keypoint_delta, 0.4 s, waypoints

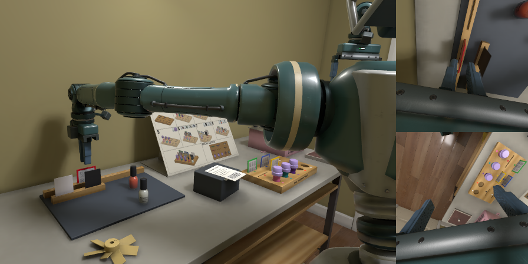R 499 35 890, 0 100 0, -100 0 9, 110. L -345 311 823, 0 100 0, 68 0 -73, 18. Base. Camera 414, 1 24 97, 100 -5 0

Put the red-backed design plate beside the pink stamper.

R500500500 L501542501 B500500500
